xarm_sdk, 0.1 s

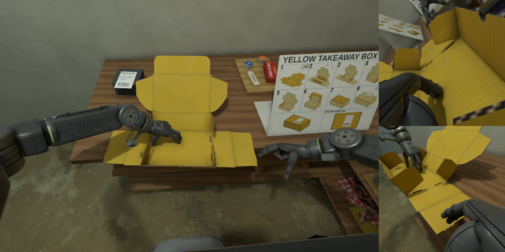R 348 -303 869, -37 50 -79, 86 50 -9, 81, tips 13 -10 103, 20 89 104, 6 89 105, -8 34 56, -18 33 50. L 487 54 833, 2 -4 -100, -8 100 -5, 81, tips 12 11 103, 20 -89 104, 5 -90 106, -8 -33 56, -17 -32 51. Base. Head -5 53. Camera 121 -6 1420, 60 -5 -80, -8 -100 0
right.set_servo_cartesian([347.7, -302.9, 869.4, -173.6, -37.7, 115.9])
right.set_gripper_position(850)
right.move_thumb(12.7, -10.4, 103.3)
right.move_index(20.3, 89.2, 104.0)
right.move_middle(5.7, 89.4, 105.2)
right.move_ring(-8.2, 33.6, 55.6)
right.move_little(-18.0, 32.5, 50.5)
left.set_servo_cartesian([486.5, 53.8, 832.5, -177.4, 0.7, -175.6])
left.set_gripper_position(850)
left.move_thumb(12.4, 11.5, 102.8)
left.move_index(20.0, -89.3, 104.2)
left.move_middle(5.2, -89.5, 105.7)
left.move_ring(-7.8, -33.5, 55.7)
left.move_little(-17.4, -32.5, 50.5)
base.move(0.0, 0.0, 0.0)
head.move(-4.6, 53.3)

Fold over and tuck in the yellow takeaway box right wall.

right.set_servo_cartesian([345.6, -317.0, 857.3, -172.6, -39.6, 115.0])
right.move_thumb(12.5, -10.2, 103.1)
right.move_index(20.0, 90.1, 104.3)
right.move_middle(5.8, 89.2, 105.2)
right.move_ring(-8.2, 33.6, 55.5)
right.move_little(-17.0, 32.8, 50.5)
left.set_servo_cartesian([485.2, 53.2, 817.9, -177.8, 0.0, -175.7])
left.set_gripper_position(775)
left.move_thumb(14.6, -3.0, 105.9)
left.move_index(20.0, -89.0, 104.2)
left.move_middle(4.4, -89.8, 106.6)
left.move_ring(-7.8, -33.5, 55.6)
left.move_little(-17.2, -32.5, 50.4)
base.move(-0.1, -0.1, 0.0)
